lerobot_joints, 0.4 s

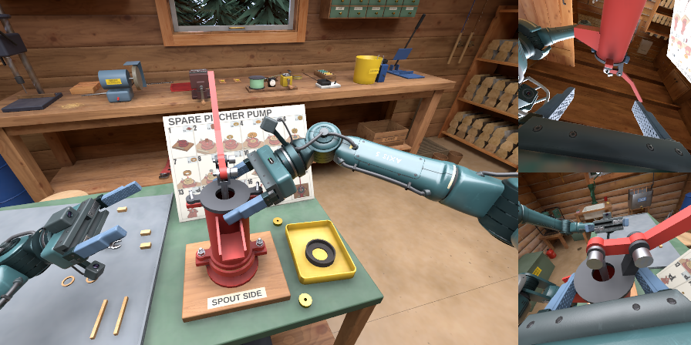R joints 73 44 -73 98 -47 54 -64, 458 -23 219, -11 91 -40, 99 13 3, 91. L joints 26 41 -28 88 -19 70 -94, 458 149 225, 0 -91 41, 100 0 0, 104. Torso joints 412. Base. Head -11 34. Camera 116 -18 508, 81 -16 -57, -20 -98 0
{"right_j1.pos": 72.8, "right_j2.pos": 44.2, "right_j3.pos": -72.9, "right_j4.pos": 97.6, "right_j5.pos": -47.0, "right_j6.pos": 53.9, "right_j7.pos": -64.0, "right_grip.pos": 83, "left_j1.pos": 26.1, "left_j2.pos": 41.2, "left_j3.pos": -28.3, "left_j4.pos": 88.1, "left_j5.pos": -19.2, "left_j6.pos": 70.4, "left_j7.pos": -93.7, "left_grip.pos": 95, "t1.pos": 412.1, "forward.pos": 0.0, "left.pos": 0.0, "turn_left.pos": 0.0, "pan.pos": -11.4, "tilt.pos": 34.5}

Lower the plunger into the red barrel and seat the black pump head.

{"right_j1.pos": 72.8, "right_j2.pos": 44.3, "right_j3.pos": -72.9, "right_j4.pos": 97.7, "right_j5.pos": -47.0, "right_j6.pos": 53.8, "right_j7.pos": -64.0, "right_grip.pos": 95, "left_j1.pos": 26.1, "left_j2.pos": 41.2, "left_j3.pos": -28.3, "left_j4.pos": 88.0, "left_j5.pos": -19.2, "left_j6.pos": 70.4, "left_j7.pos": -93.7, "left_grip.pos": 95, "t1.pos": 412.2, "forward.pos": 0.1, "left.pos": 0.0, "turn_left.pos": 0.0, "pan.pos": -11.4, "tilt.pos": 34.4}
